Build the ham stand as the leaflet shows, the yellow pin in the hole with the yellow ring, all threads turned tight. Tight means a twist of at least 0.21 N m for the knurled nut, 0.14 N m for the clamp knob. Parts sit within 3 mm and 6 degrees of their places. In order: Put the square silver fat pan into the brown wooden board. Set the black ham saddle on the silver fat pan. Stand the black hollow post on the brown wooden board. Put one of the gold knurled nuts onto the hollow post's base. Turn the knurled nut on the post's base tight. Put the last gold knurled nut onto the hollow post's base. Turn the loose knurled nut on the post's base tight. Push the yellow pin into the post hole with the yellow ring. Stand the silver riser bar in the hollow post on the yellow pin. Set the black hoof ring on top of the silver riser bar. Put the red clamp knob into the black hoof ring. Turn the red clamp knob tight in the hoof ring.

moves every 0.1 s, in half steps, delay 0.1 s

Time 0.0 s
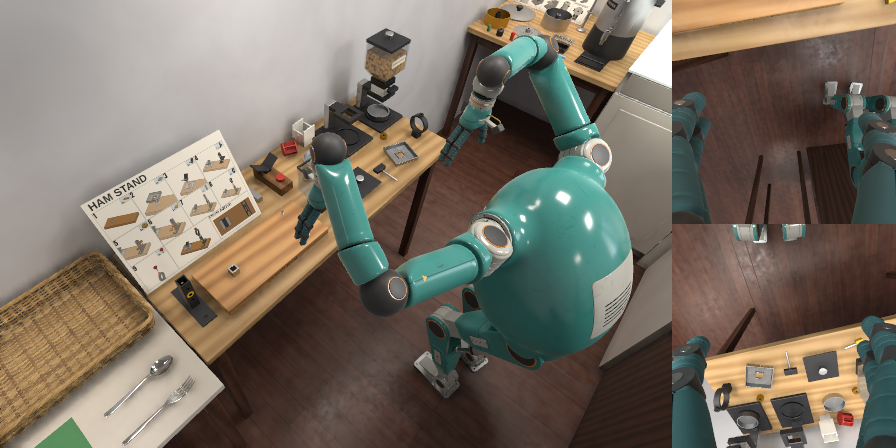C552 R596687464500600500419500442126t500425646i512574647m488574647e647644516 L501697406500600500581500559126t500575645i512426647m488426647e528672344

hold
R500494500e494504502 L500494500
R502482499e484508505 L502482499e500488500
R502466499501500502500e478502505 L502466499501500502500e500474497
R502454499e482488499 L502452499e500462497
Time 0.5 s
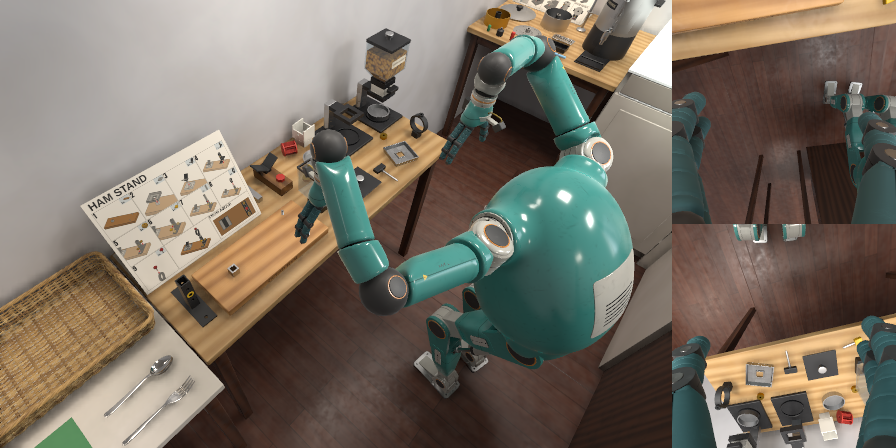C552 R596683464500600501419500442126t500425646i512574647m488574647e644645517 L501693405500600500581500559126t500575645i512426647m488426647e528669344

R500442497501500502500e485478494 L502442499503500500500e503450500
R500446497e491474492 L500446497e504450499
R502454499e498470491 L500456497e503454498
R502460499e501468492 L500462500e502460499
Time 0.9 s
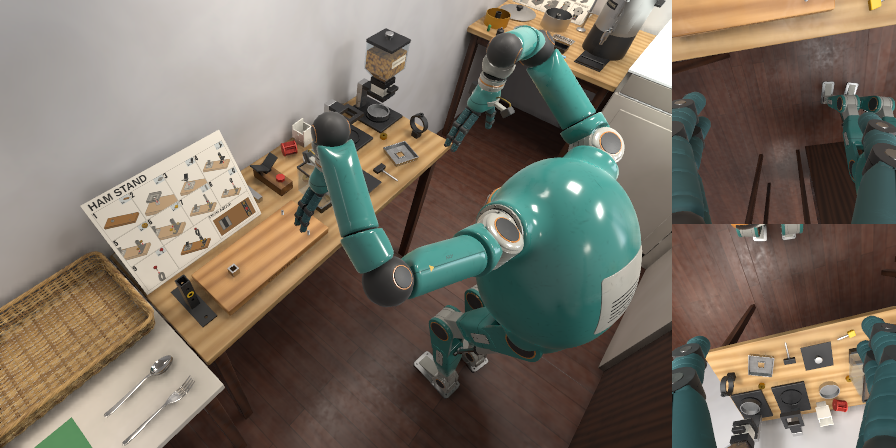C552 R596672464499600501419500442126t500425646i512574647m488574647e642640516 L501683405500600502581499559126t500575645i512426647m488426647e528661344

R502462499e504468492 L501462502e502462499
R500464500501500502500e505468491 L500464500e502464499
R500466500e507470489 L500464500e502462499
R500466500e506474488 L501466502e505456496
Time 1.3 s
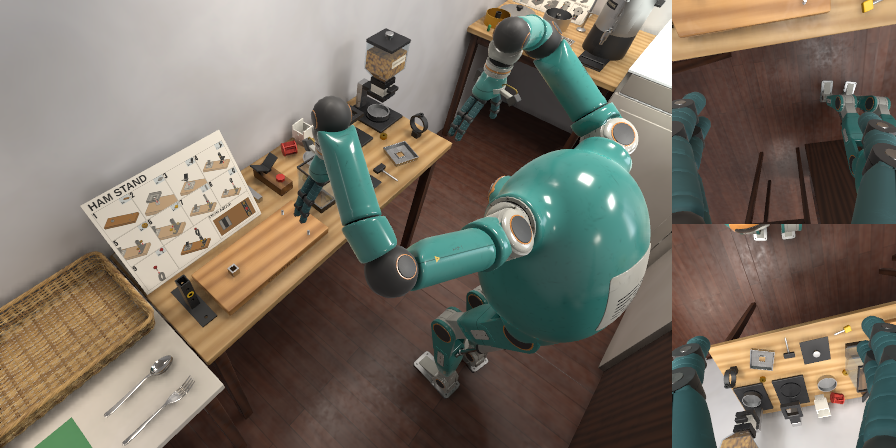C552 R596663463498600502419500442126t500425646i512574647m488574647e643633514 L501674405499600502581500559126t500575645i512426647m488426647e529653344

R498470501499500498500e507478487 L500472503e511446494
R497482505498500497500e511488488 L497486505499500498500e515440493
R495500507498500497500e502506496 L497500505498500497500
R497506505e498512501 L498506504
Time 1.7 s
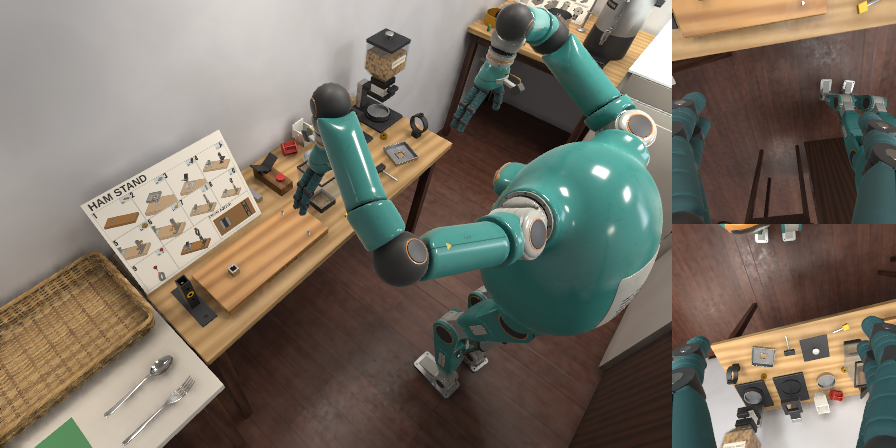C552 R596658464500600501419501442126t500425646i512574647m488574647e645629511 L501668405500600501581500559126t500575645i512426647m488426647e531641343

hold
hold
hold
R502498499 E501501
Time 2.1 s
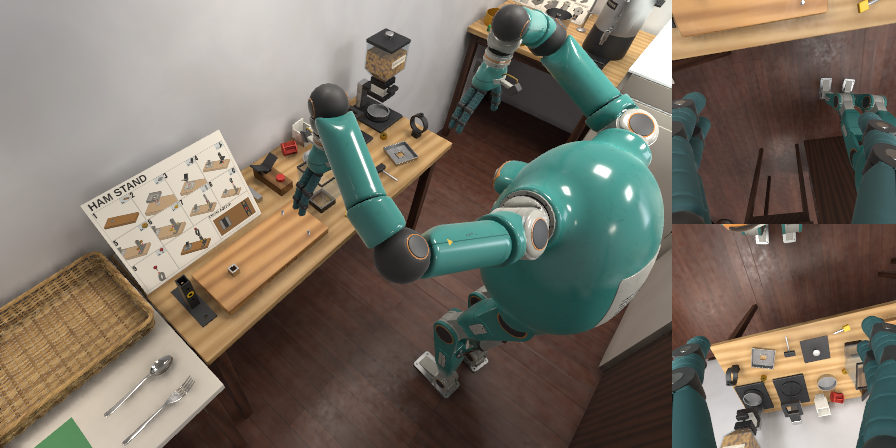C552 R596659464500600500419501442126t500425646i512574647m488574647e645631511 L501670406501600500581499559126t500575645i512426647m488426647e531639343

E515514
E539537
E559556
E560557
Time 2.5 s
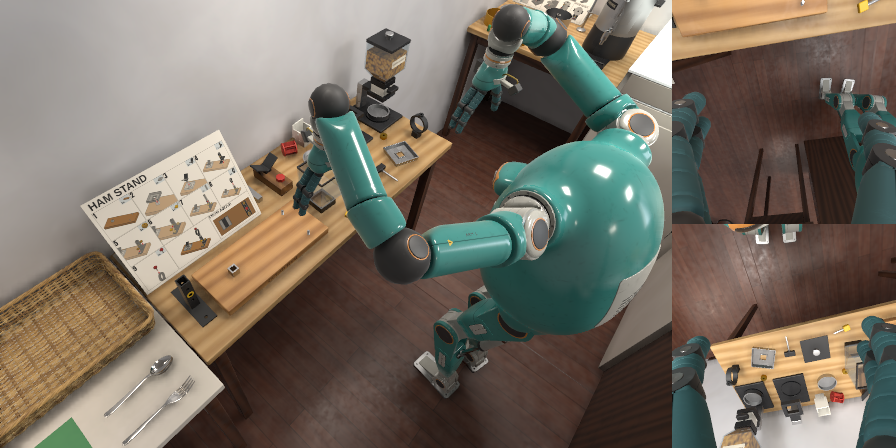C552 R596659465500600501419501442126t500425646i512574647m488574647e645630511 L501670406500600500581499559126t500575645i512426647m488426647e531640343

E541540
hold
hold
hold
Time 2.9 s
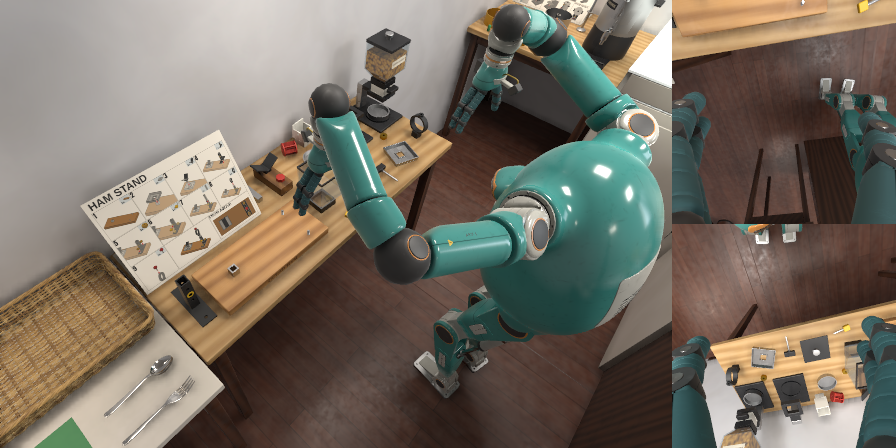C552 R596659464500600501419501442126t500425646i512574647m488574647e645630511 L501670406500600500581499559126t500575645i512426647m488426647e531640343

hold
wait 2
R530512520500514500500t500505500i500495500m500495500e545484524
R561526541500528500500e594464542
R586536559500536500500t500504500i500496500m500496500e623466549
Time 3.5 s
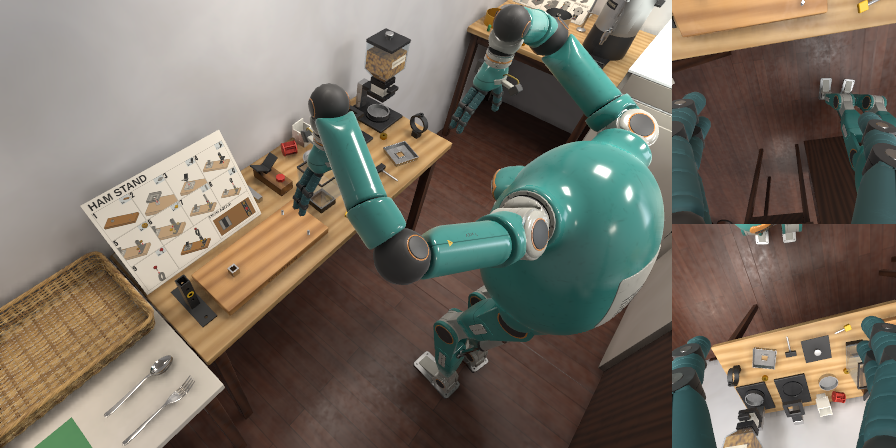C552 R598660466500600501417501445126t500427646i512572647m488572647e648629513 L501670405501600500580499559126t500575645i512426647m488426647e531640343

R597540565498540501500t500504500i500496500m500496500e630488549
R598544567498544501500t500501500i500499500m500499500
R599544569499544498500t500509503i500493502m500493502
R599542569499544498500t500501500i500499500m500499500
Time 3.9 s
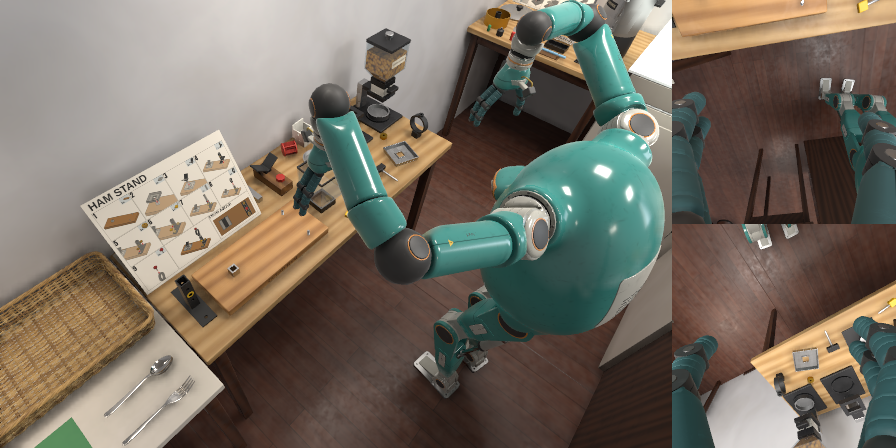C552 R618669479500600500404500472118t500432646i512566647m488566647e676626524 L501670406501600500580499559126t500575645i512426647m488426647e531640343

R599544569500544500500t500508501i500493501m500493501
R601544568502544499500t500497498i500502499m500502499e644524495
R599544569502544499500t500503500i500498500m500498500
R598542567499544498500t500496499i500504499m500504499
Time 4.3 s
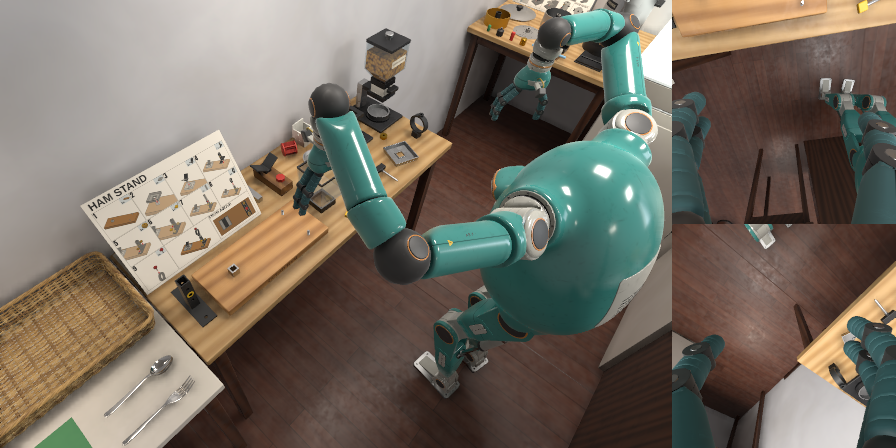C552 R643680496500600500400500509110t500436647i512563648m488563648e714634525 L501669406500600501581499559126t500575645i512426647m488426647e531639343

R599544569499544498500t500497499
R599542569502544499500
R599542569502544499500
R599542569500544500500
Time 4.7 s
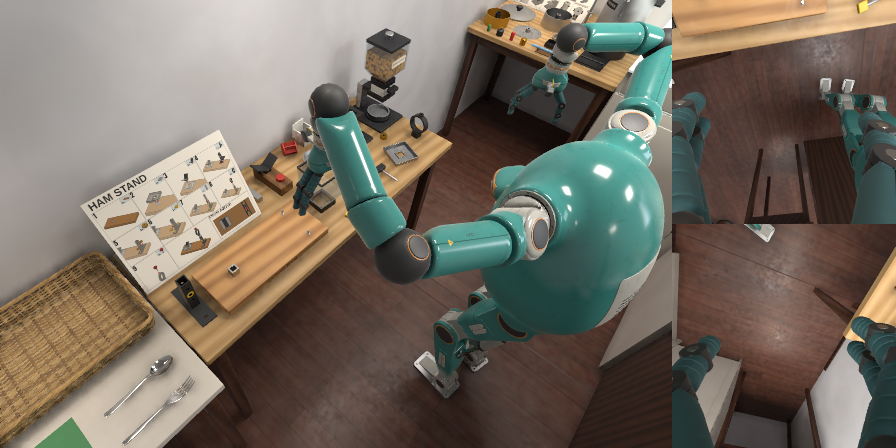C552 R661688509500600500407500538114t500434646i512565647m488565647e735638516 L501670406500600500580499559126t500575645i512426647m488426647e531639343

R599544569500544500500
R599544569502544499500
R599542569502542499500
R599542569502542499500
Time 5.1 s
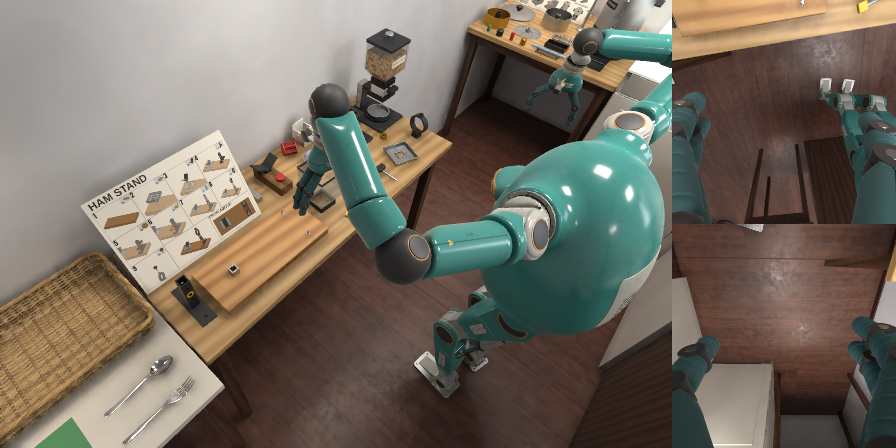C552 R683698524500600499425500566115t500434646i512566647m488566647e753637498 L501670406500600501580499559126t500575645i512426647m488426647e531639343

R599544569500544500500
R599544569500544500500e514498472
R599544569502544499500e508502483
R597542569502544499500e504502494
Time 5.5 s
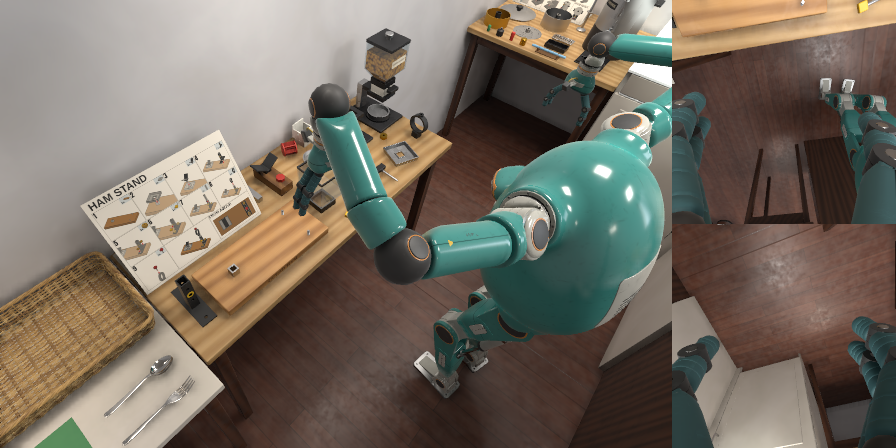C552 R705708538500600499450501587115t500434646i512566647m488566647e759635488 L501670406500600500580499559126t500575645i512426647m488426647e531640343

R592540563502542499500
R556524539502524499500
R519510514502508499500
hold
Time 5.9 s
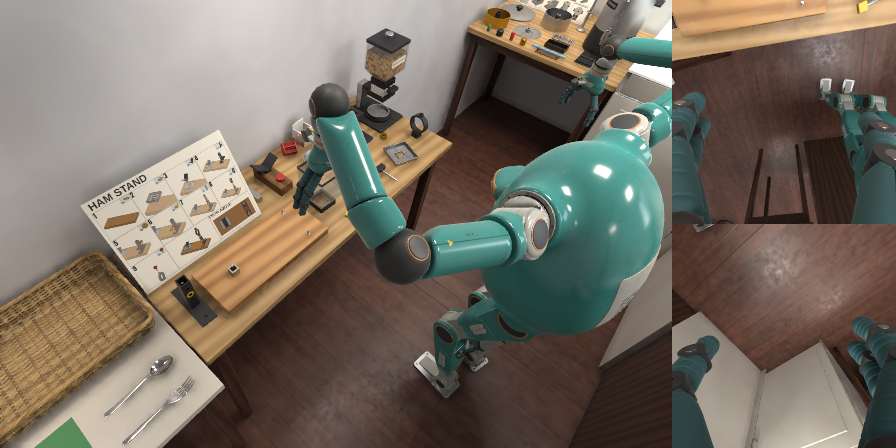C552 R724716551500600500476500597115t500434646i512566647m488566647e759636488 L501669406500600500581499559126t500575645i512426647m488426647e531640343

hold
R497498499
hold
hold
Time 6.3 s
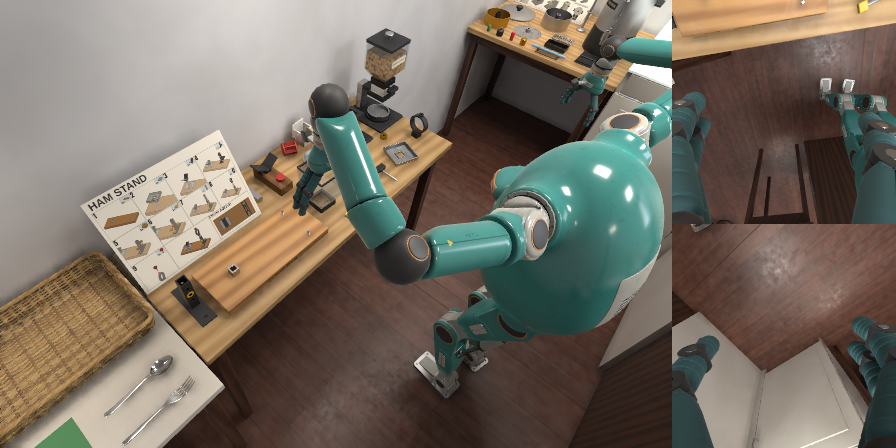C552 R724716551500600500476500597115t500434646i512566647m488566647e759635488 L501670406500600500581499559126t500575645i512426647m488426647e531640343

R497498499
hold
hold
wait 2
B502503501
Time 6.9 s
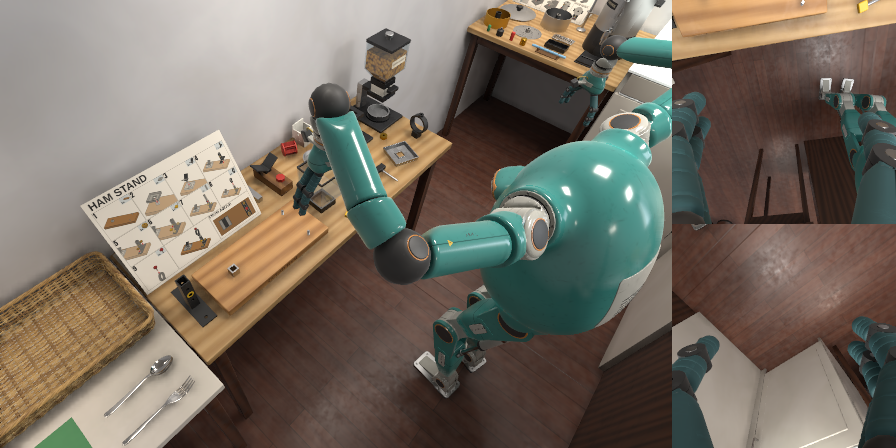C552 R723715551500600500476500597115t500434646i512566647m488566647e759635488 L501670406500600500581499559126t500575645i512426647m488426647e531640343

B504507502
B506510503
B508513504
R498500501 B510516505
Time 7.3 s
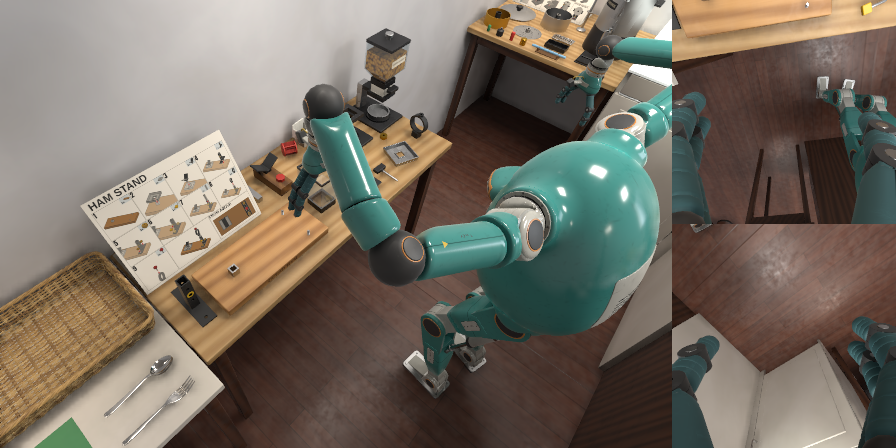C552 R719715551500600500476500597115t500434646i512566647m488566647e755635488 L497670404500600500580500560126t500575645i512426647m488426647e529640342

B512519505
B514522506
B515524507
B516527508
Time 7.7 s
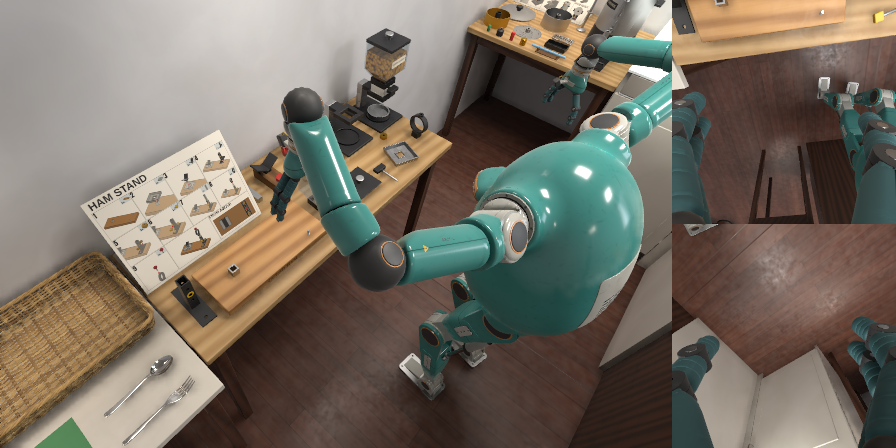C552 R704715552500600500474500596115t500434646i512566647m488566647e741635490 L486670400500600500579500561126t500575645i512426647m488426647e517640338

B518529509
B519531510
B520534510
B521536510
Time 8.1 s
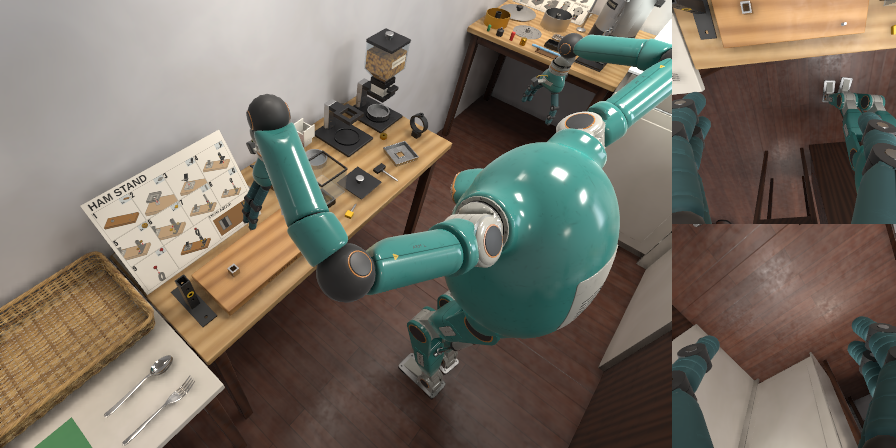C552 R687716552500600500471500596115t500434646i512566647m488566647e728635491 L472669395500600500577500563126t500575645i512426647m488426647e508640335

B523537511
B523537511
B523538511
B524539512
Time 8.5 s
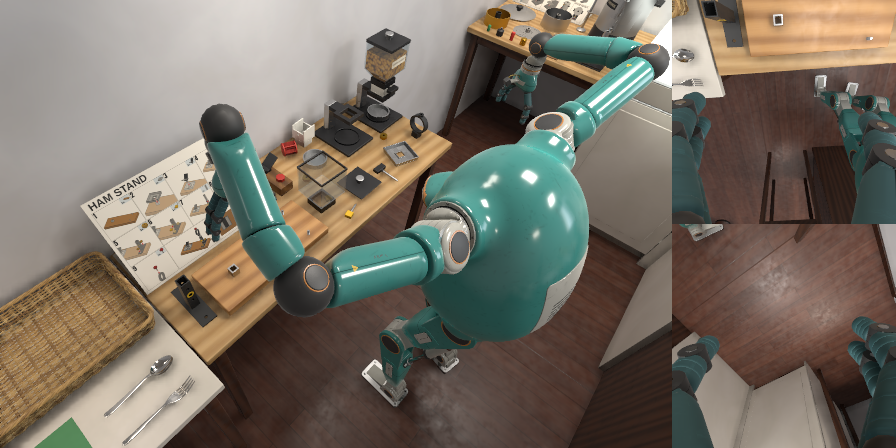C552 R663715551500600500468500595115t500434646i512566647m488566647e706635492 L454670388500600500575499566126t500575645i512426647m488426647e491640328

B524539512
B524539512
B524539511
B524539511
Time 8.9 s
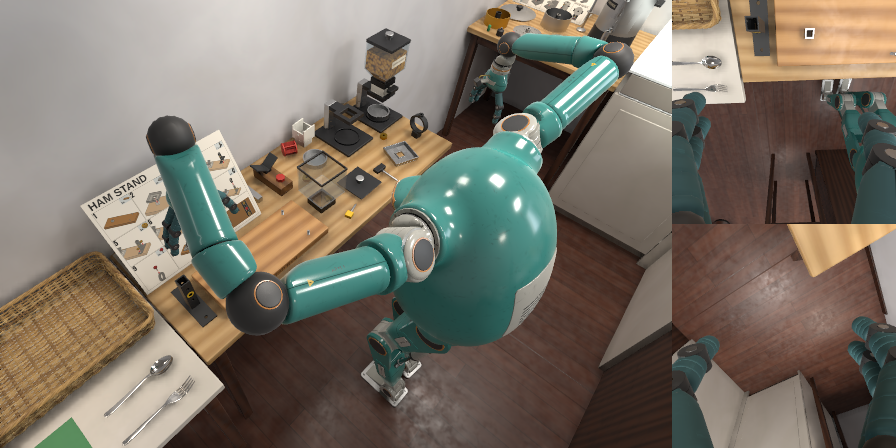C552 R638715550500600500465500594115t500434646i512566647m488566647e684635492 L435670379500600500573499569126t500575645i512426647m488426647e475640321

B523538511
B522537511
B521535511
B520533510
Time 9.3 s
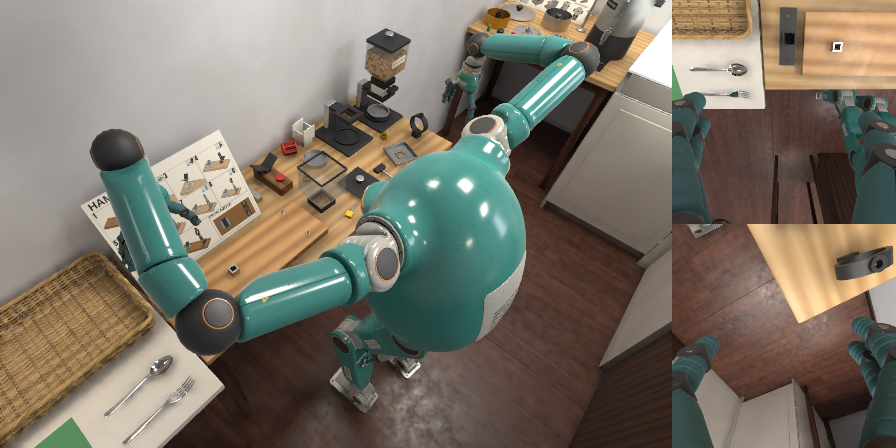C552 R614715548500600500462500592115t500434646i512566647m488566647e661635491 L417670370500600501570499571126t500575645i512426647m488426647e458640313

B520532509
B519530509
B517528508
L500500500 B515525508
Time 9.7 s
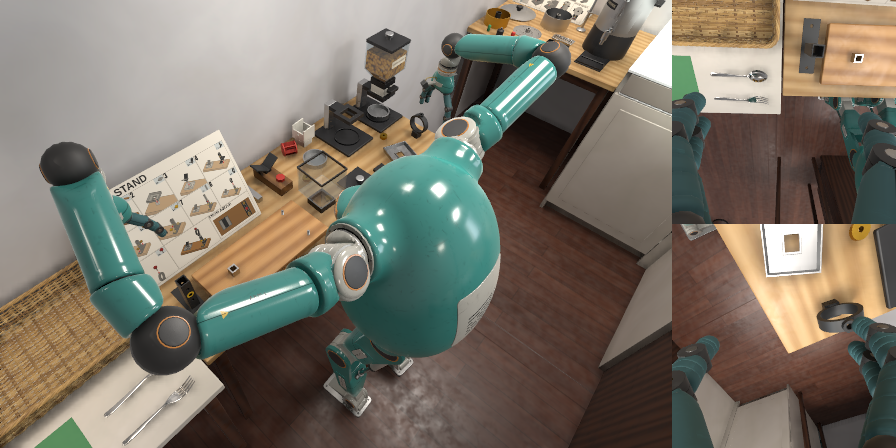C552 R594715545500600500459500591115t500434646i512566647m488566647e642635490 L402670362500600501568499573126t500575645i512426647m488426647e445640307

B513522507
B512519506
B510516504
B508513504
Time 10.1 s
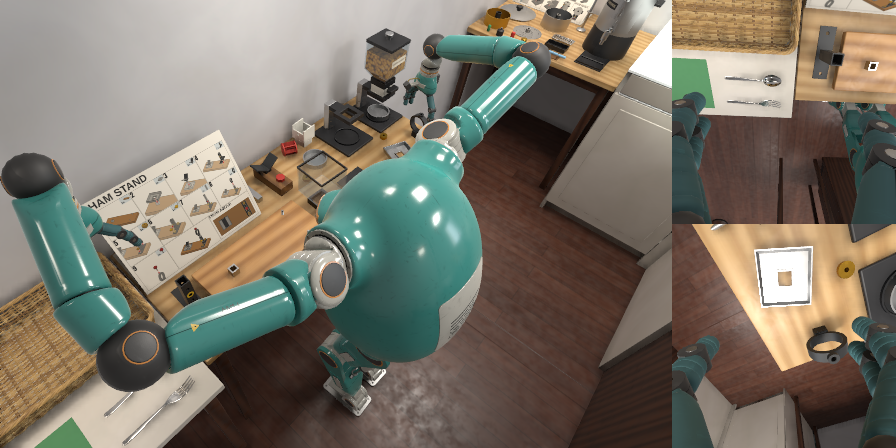C552 R581715543500600500457500590115t500434646i512566647m488566647e629635489 L392670356500600501567499574126t500575645i512426647m488426647e435640301

B506511503
B505507502
B503504501
hold
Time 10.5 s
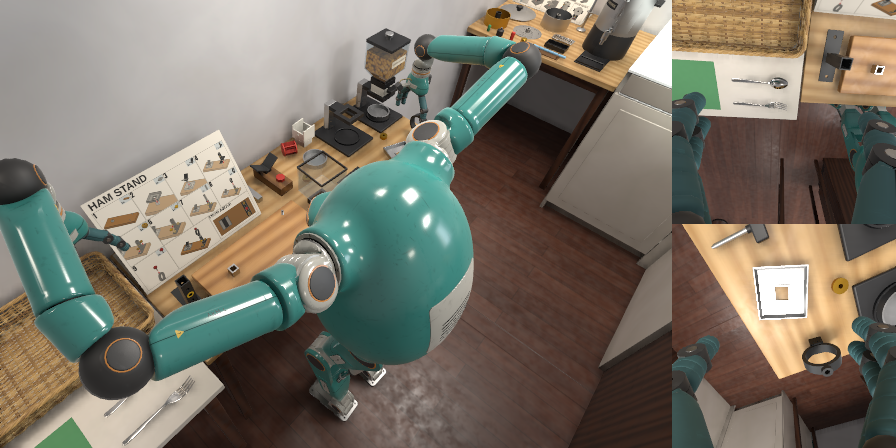C552 R575715542500600501456500590115t500434646i512566647m488566647e623635489 L387670354500600501566499575126t500575645i512426647m488426647e431640299

hold
hold
hold
hold
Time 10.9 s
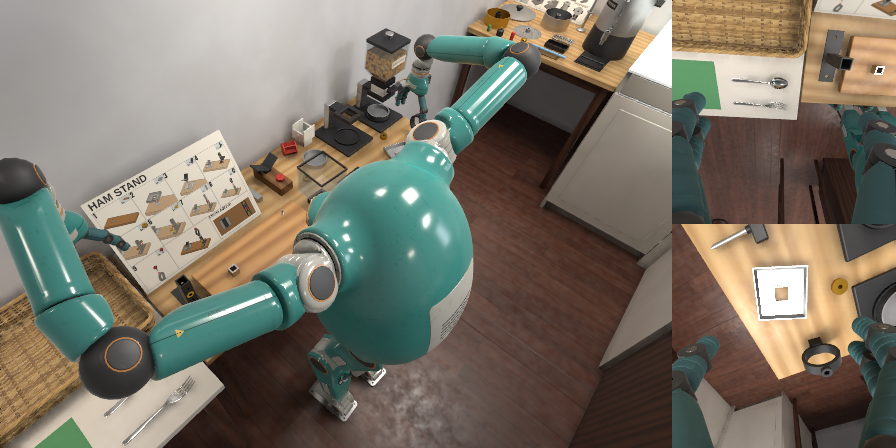C552 R575715542500600500456500590115t500434646i512566647m488566647e622635489 L388669354500600501566499575126t500575645i512426647m488426647e430640299

R498534498
R495570497
R493598495
R495610495
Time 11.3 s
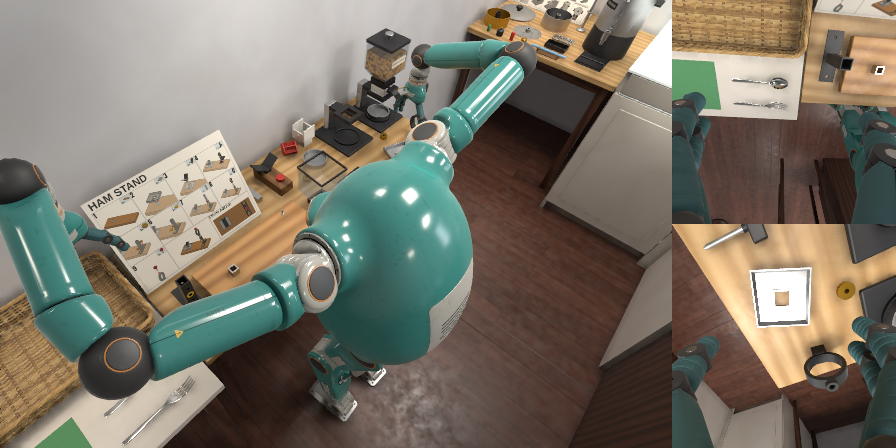C552 R574729542500600500456500590115t500434646i512566647m488566647e620637493 L388670354500600500566499575126t500575645i512426647m488426647e430640299

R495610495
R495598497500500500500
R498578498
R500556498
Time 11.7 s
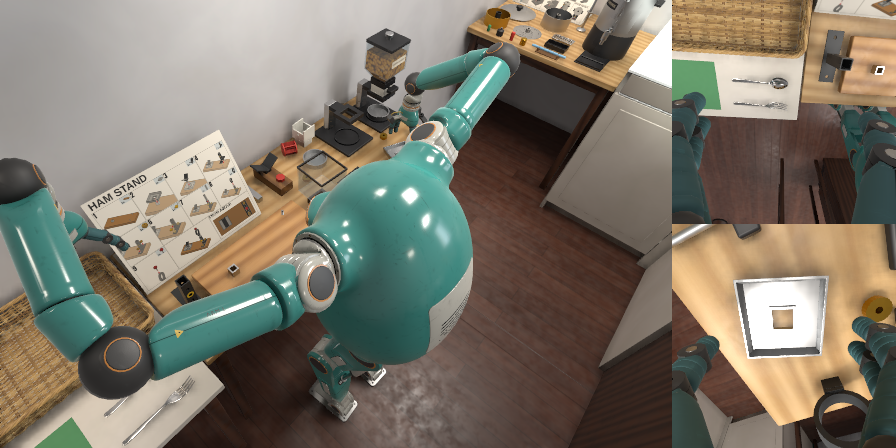C552 R573748541500600500456500590115t500434646i512566647m488566647e615642499 L387670354500600500566499575126t500575645i512426647m488426647e430640299

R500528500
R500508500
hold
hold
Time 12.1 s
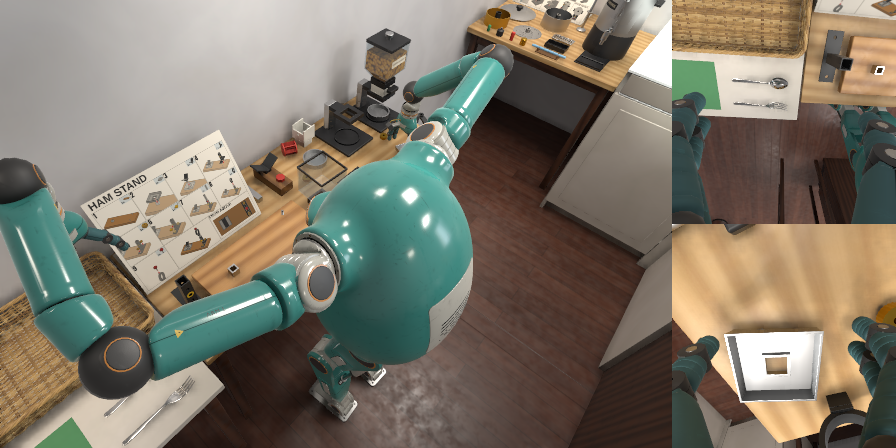C552 R573754541500600500456500590115t500433646i512566647m488566647e613645502 L387670354500600501566499575126t500575645i512426647m488426647e430640299

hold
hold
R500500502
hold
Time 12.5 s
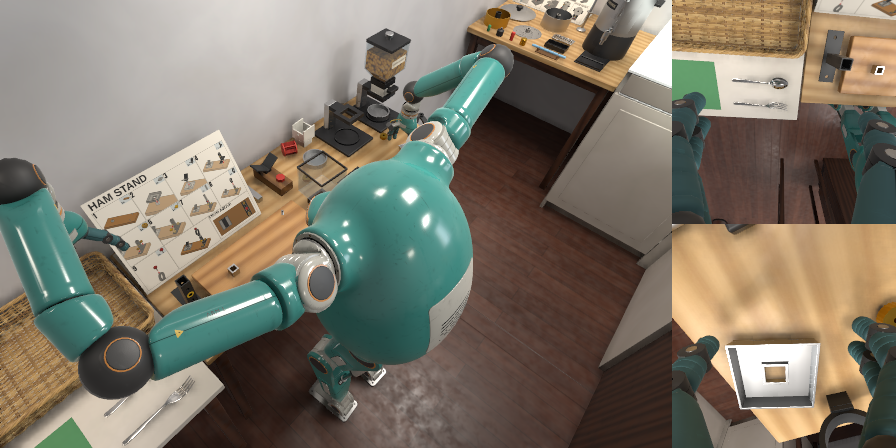C552 R573753541500600500456500590115t500433646i512566647m488566647e613645502 L387670354500600500566499575126t500575645i512426647m488426647e430640299

hold
hold
R532500506500502500500
R562500512500504500500
R576500516500506500500
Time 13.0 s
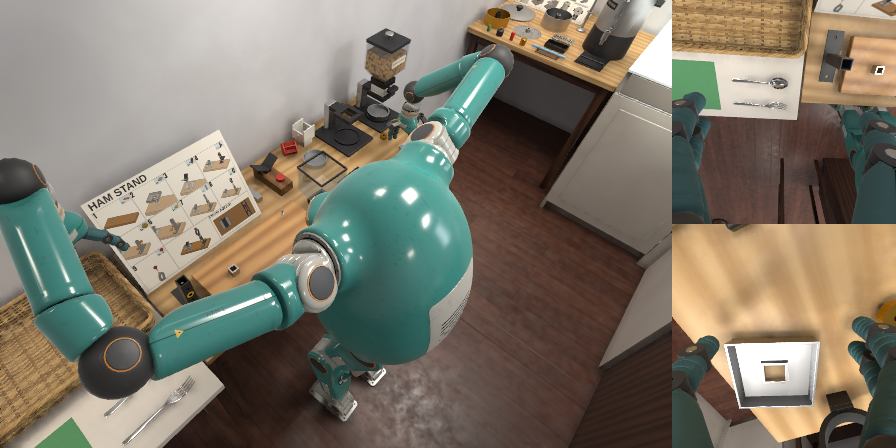C552 R578754542500600500457500590115t500433646i512566647m488566647e614643501 L387670354500600500566499575126t500575645i512426647m488426647e430640299

R568500515
R541500510500502500500
R513500504500502500500
R502500500
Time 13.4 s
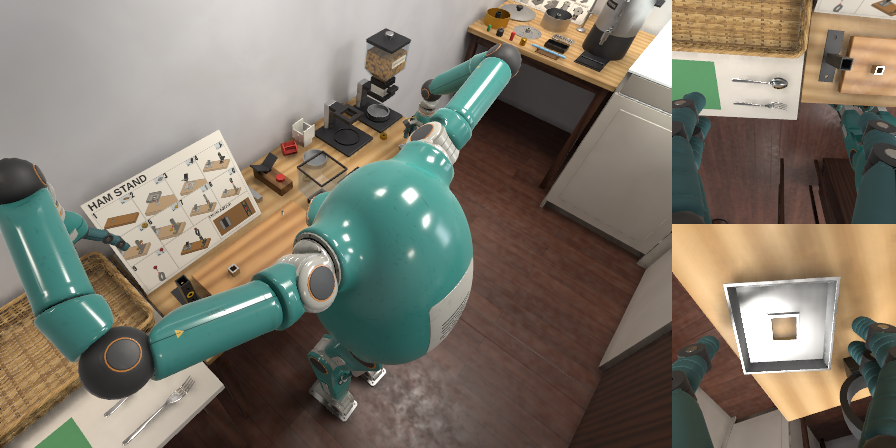C552 R589753544500600500459500591115t500433646i512566647m488566647e616642499 L388670354500600501566499575126t500575645i512426647m488426647e430640299

hold
R500502500
R500516500
R498530500
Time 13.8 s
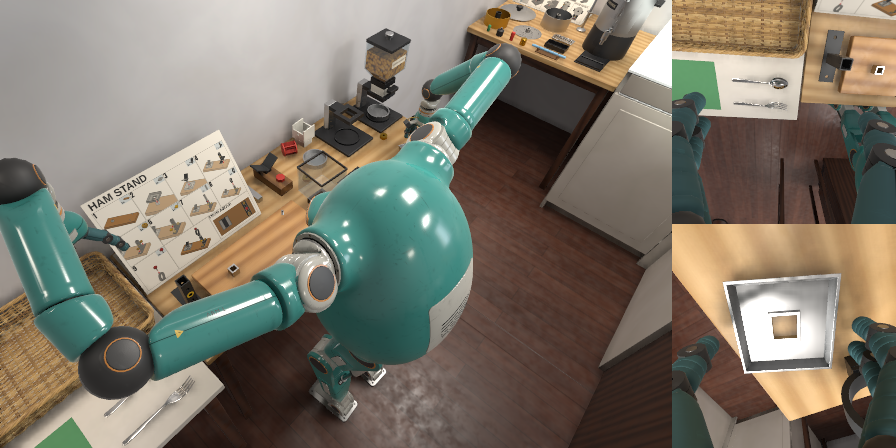C552 R589754544500600500460500592115t500434646i512566647m488566647e616642499 L388670354500600501566499575126t500575645i512426647m488426647e430640299

R498532500
R498524500
R500512500
hold
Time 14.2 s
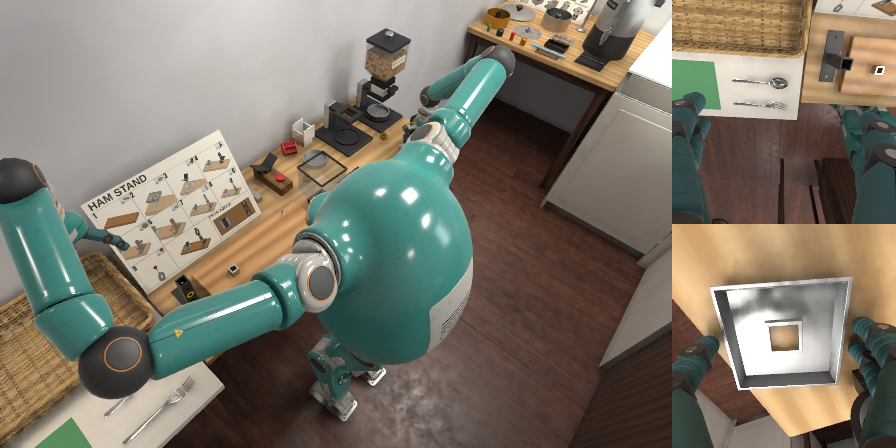C552 R589760544500600500460500592115t500433646i512566647m488566647e614645502 L387670354500600500566499575126t500575645i512426647m488426647e430640299

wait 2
Rt500507500i500496500m500496500
hold
Rt500505500i500496500m500496500
Ri500496500m500496500
hold
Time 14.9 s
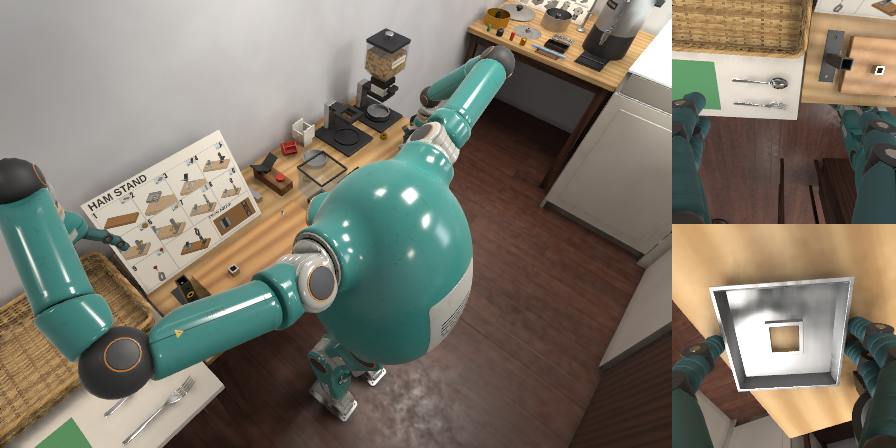C552 R589760544500600500460500592102t500440646i512559647m488559647e614645502 L387670354500600500566499575126t500575645i512426647m488426647e430640299

Rt500501500i500496500m500496500
Rt500502500i500496500m500496500
Rt500503500i500496500m500496500
Rt500503500i500496500m500496500
Rt500503500i500496500m500496500
Rt500501500i500499500m500499500
Rt500508501i500494501m500494501
Rt500515501i500489501m500489501
Rt500518501i500487501m500487501
Rt500518500i500486500m500486500
Rm500485500
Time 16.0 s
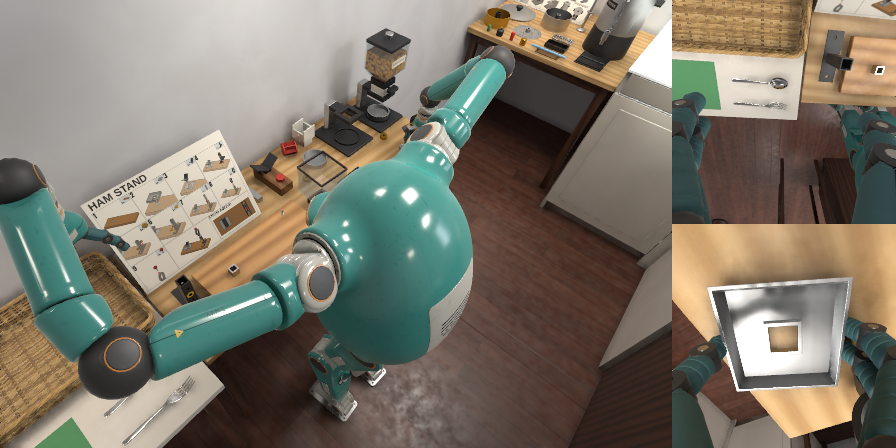C552 R589760544500600500460500592093t500445646i512554647m488554647e614645502 L387670354500600500566499575126t500575645i512426647m488426647e430640299

Ri500485500
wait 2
R500462500
R500422500500498500500
R500394498500496502500
R497384494500494500500e536464446
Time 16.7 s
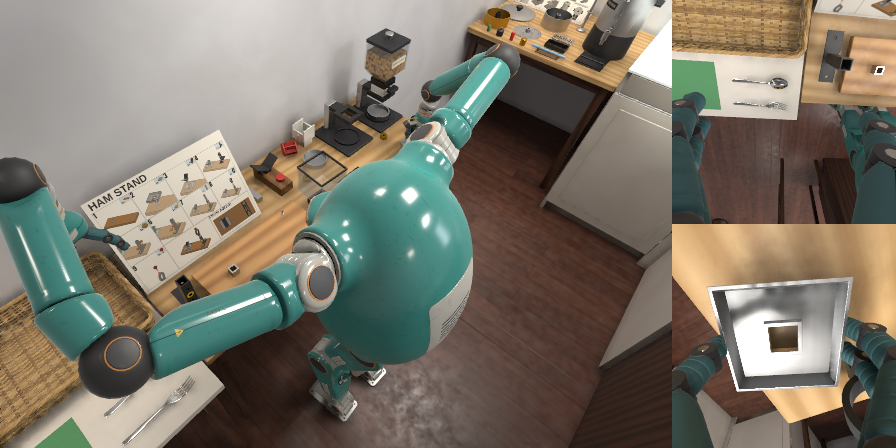C552 R589752544500600500459500591093t500444646i512554647m488554647e616641498 L387669354500600500566500575126t500575645i512426647m488426647e430640299

R485382485500494500500
R470390471500496500500
R450410453498496500500
R430434436498494500500
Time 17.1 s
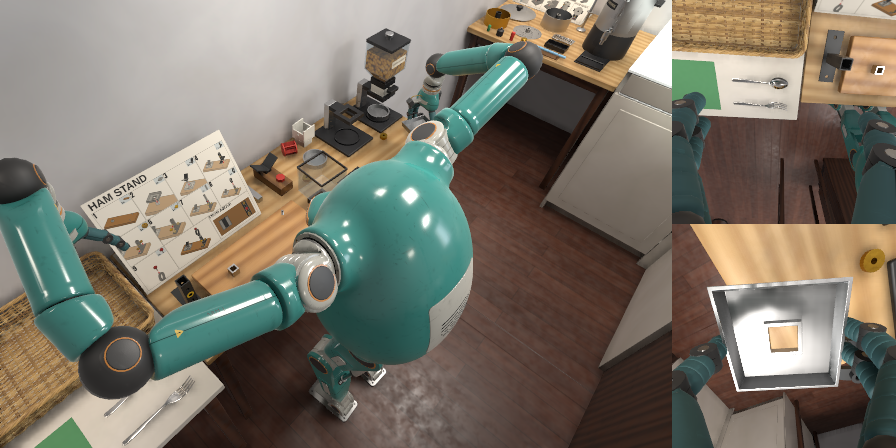C552 R584724540500600501456499590093t500444646i512554647m488554647e624633484 L388670354500600500566500575126t500575645i512426647m488426647e430640299

R416460425500494500500
R411478420500494500500
R408486416498494500500e492510520
R409488418498494500500e486518533
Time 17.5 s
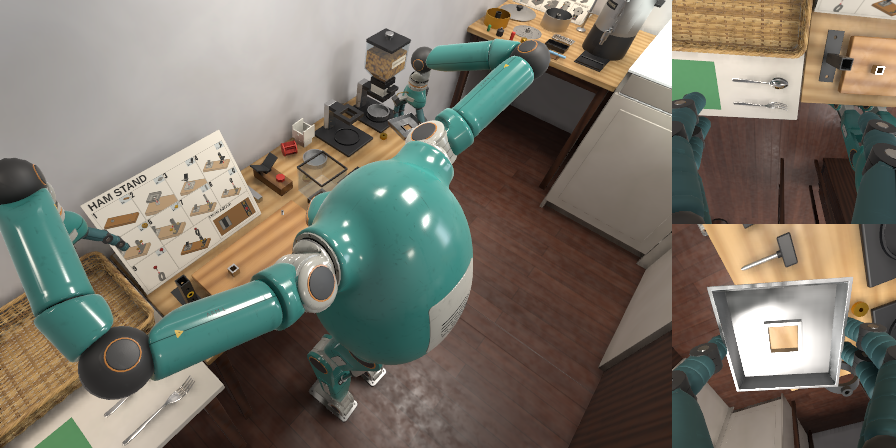C552 R566716523500600501452500587093t500444646i512554647m488554647e624632485 L387670354500600500566500575126t500575645i512426647m488426647e430640299

R410490418498496500500
R410492416498496500500
R408492416498494500500
R413492421
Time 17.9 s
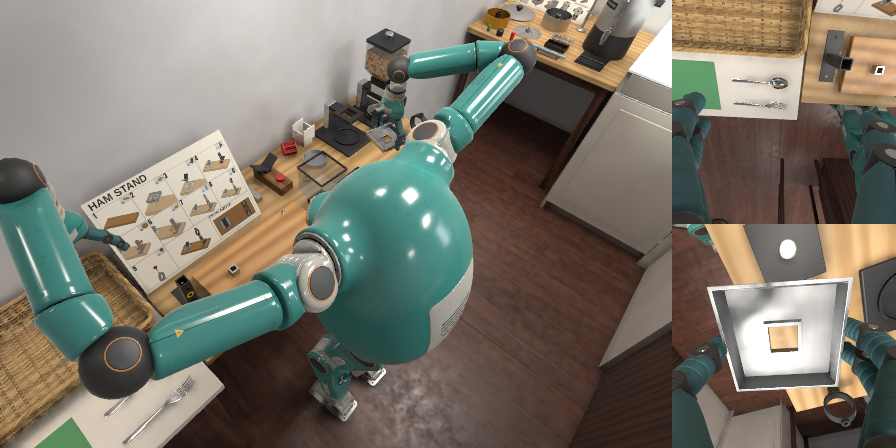C552 R549714507500600500449500586093t500444646i512554647m488554647e619635493 L388670354500600500566500575126t500575645i512426647m488426647e430639299

R436494441500496500500
R458498463
R470498473e467528531
R472498473498498500500e465538531
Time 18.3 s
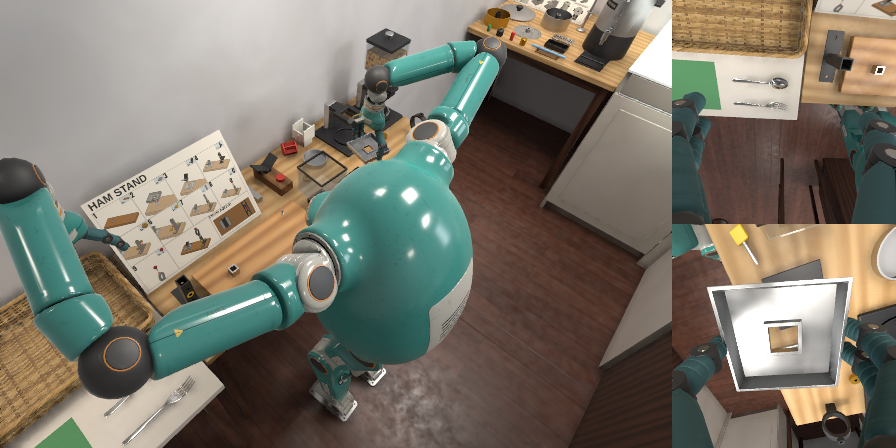C552 R534713494501600501446500584093t500444646i512554647m488554647e606641505 L387670354500600500566500575126t500575645i512426647m488426647e430639299

R472500471e462556536
R468498474498498502500e456572537 Le500500500
R461498465e431600542
R448494453500498502500e401604544
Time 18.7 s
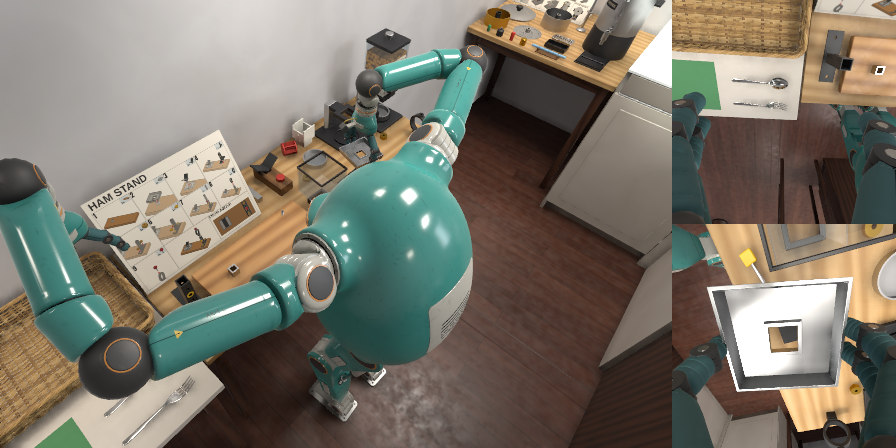C552 R528713488500600499445501583093t500444646i512554647m488554647e598653513 L387670354500600500566499575126t500575645i512426647m488426647e430640299

R438500445500496500500e377574536
R426498435500494500500e358540524
R416498423500494500500e341514513
R410496416500494500500e338490497
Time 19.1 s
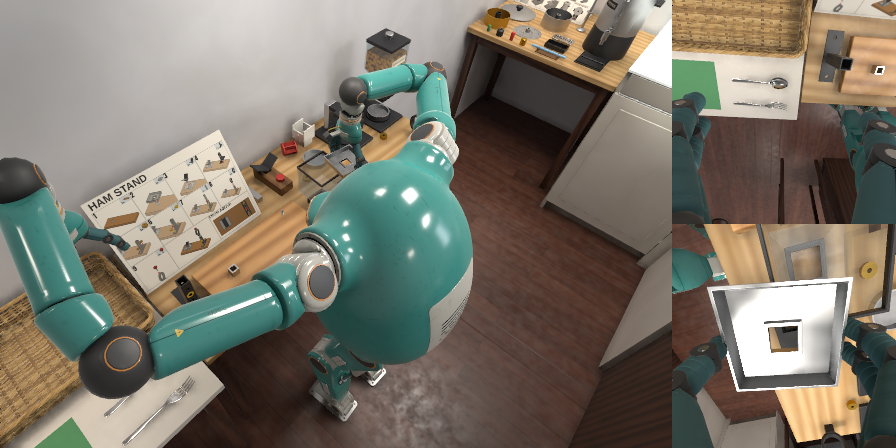C552 R515713477500600500443500582093t500444646i512554647m488554647e573670521 L388670354500600500566500575126t500575645i512426647m488426647e430640299

R408494416500494500500e346482481
R408494416498494500500e357474467
R410496416498494500500e369472456
R410494418e377480445
